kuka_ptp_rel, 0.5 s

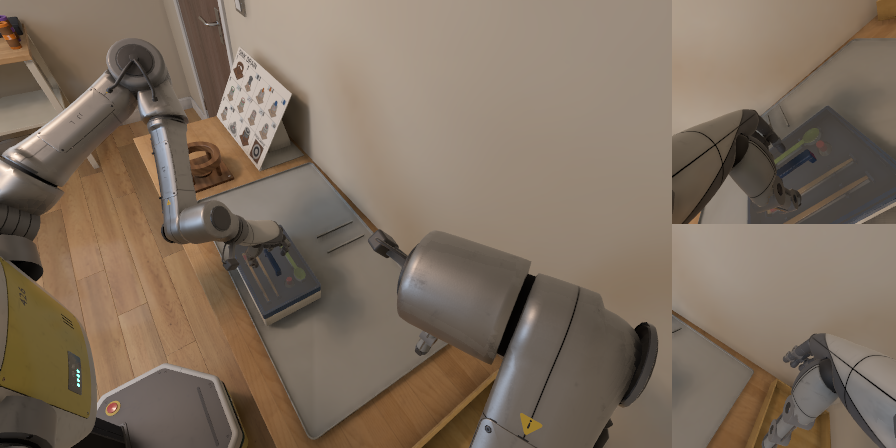R joints 78 71 -29 84 -106 99 -155, 644 -340 389, 0 0 -100, 100 0 0, 104, tips 9 -10 133, 25 112 135, 7 113 135, -11 113 131. L joints 107 49 -112 139 48 -74 123, 537 65 105, 3 6 -100, -100 0 -3, 41, tips 12 -9 133, 16 -85 135, 7 -47 79, -11 -44 71. Torso joints 619. Base. Camera 386 -401 802, 39 52 -76, 84 -54 6

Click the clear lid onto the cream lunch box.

R: PTP_REL {A1 0.06, A2 -0.12, A3 -0.08, A4 -0.20, A5 -0.08, A6 -0.02, A7 -0.10}
L: PTP_REL {A1 8.77, A2 4.76, A3 5.46, A4 0.37, A5 13.46, A6 1.42, A7 -7.22}
L: GRIP(28.5)
L: SET_thumb({thumb_x 1.0, thumb_y -8.0, thumb_z 0.7})
L: SET_index({index_x 0.1, index_y 1.0, index_z 0.1})
L: SET_middle({middle_x 0.0, middle_y 0.0, middle_z 1.1})
